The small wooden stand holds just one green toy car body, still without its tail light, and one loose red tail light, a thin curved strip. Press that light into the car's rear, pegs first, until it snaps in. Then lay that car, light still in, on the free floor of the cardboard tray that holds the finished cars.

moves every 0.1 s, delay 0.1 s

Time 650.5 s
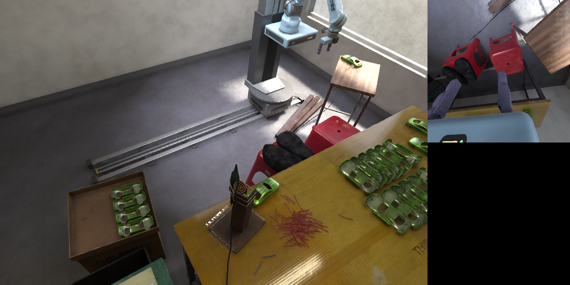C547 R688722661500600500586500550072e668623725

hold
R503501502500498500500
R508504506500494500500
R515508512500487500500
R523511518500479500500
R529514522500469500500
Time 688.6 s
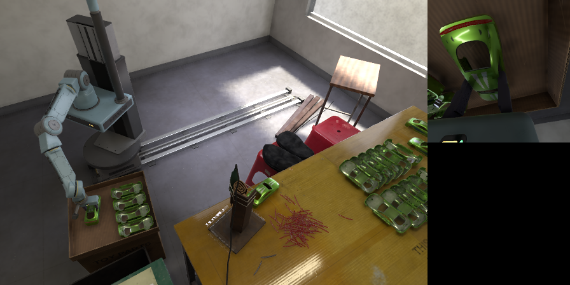C547 R332843432500600500402500479046e299740487

R500504500
R500504500
R500505500
R500505500
R500505500
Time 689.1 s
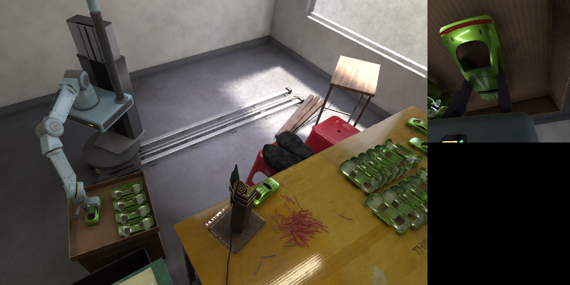C547 R332845432500600500402500479046e300742487

R500499500
hold
hold
hold
hold
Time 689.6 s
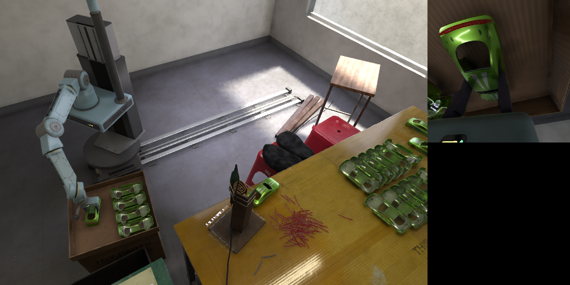C547 R332845433500600500402500479046e299742487

hold
R501500500
hold
hold
hold
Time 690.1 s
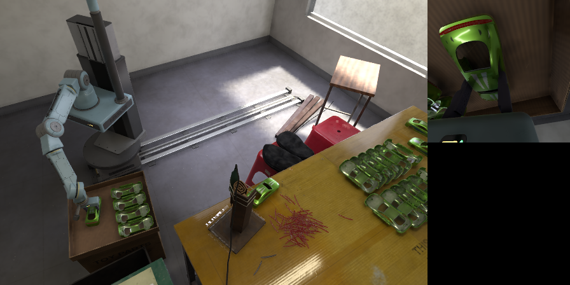C547 R332845432500600500402500479046e300742487

R500500500500500500516
hold
hold
hold
hold
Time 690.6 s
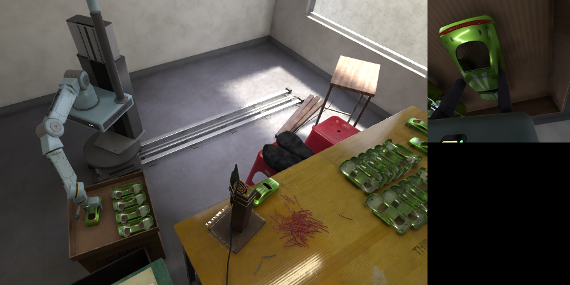C547 R332845432500600500402500479062e300742487

hold
R499500500
R498499500
R497494500
R498486500
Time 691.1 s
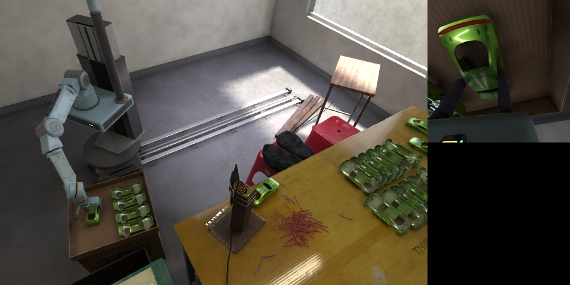C547 R332844433500600500402500479062e299741487

R499476499
R500466500
R500459500501500500500
R500456500
R500459500
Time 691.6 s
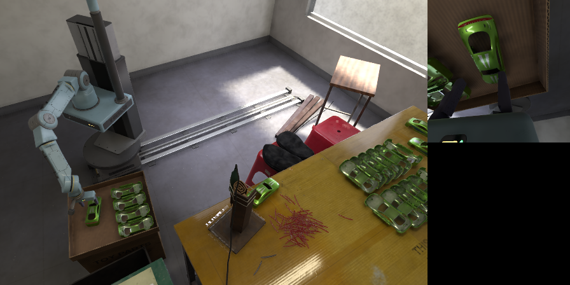C547 R331826432500600500402500479062e296726487

R500465500
R500476500
R500484500
R500491500
hold
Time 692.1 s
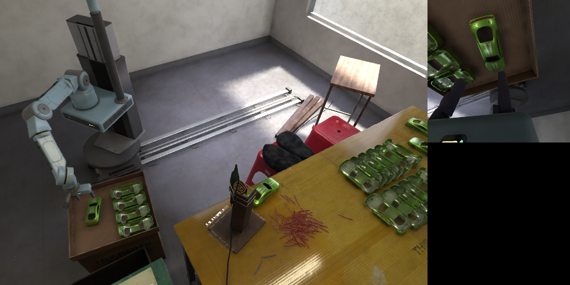C547 R332813432500600500402500479062e295716489

hold
hold
hold
hold
hold
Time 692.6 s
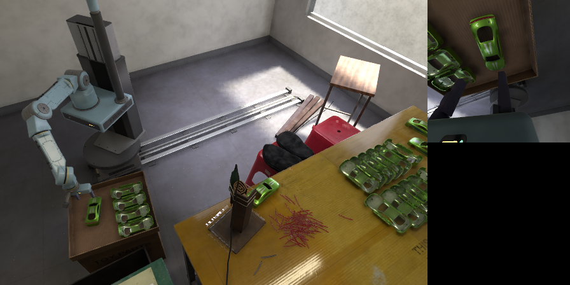C547 R331813432500600500402500479062e295716489

hold
hold
hold
hold
hold
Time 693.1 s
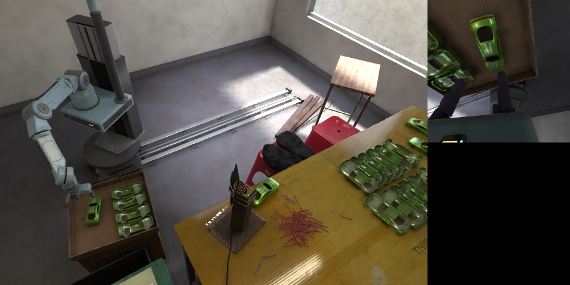C547 R331813432500600500402500479062e295716489

hold
hold
hold
hold
hold
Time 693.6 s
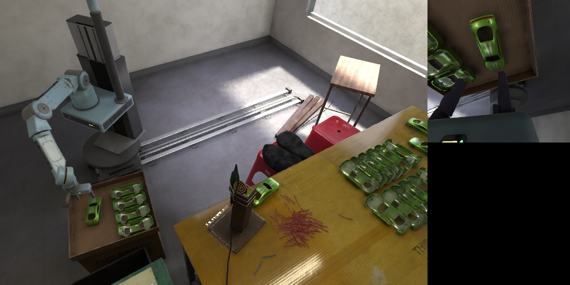C547 R331813432500600500402500479062e295716489

done
